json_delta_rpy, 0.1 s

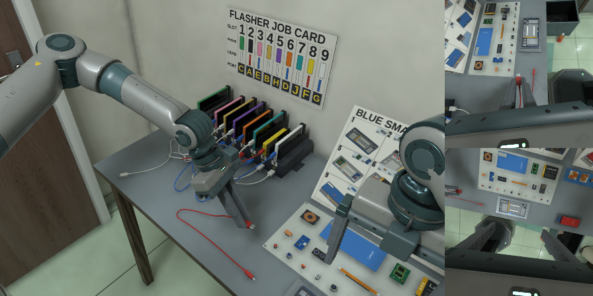R 490 -326 287, 0 0 -100, 0 -100 0, 128. L 567 -28 116, 8 -50 -87, -99 -13 -1, 15. Base. Camera 156 -312 756, 59 50 -64, 64 -77 -1

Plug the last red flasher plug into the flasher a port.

{"left": {"position": {"x": 6.3, "y": 18.3, "z": 9.5}, "rotation": {"roll": -0.3, "pitch": 0.0, "yaw": 2.5}, "grip": 0.00}}
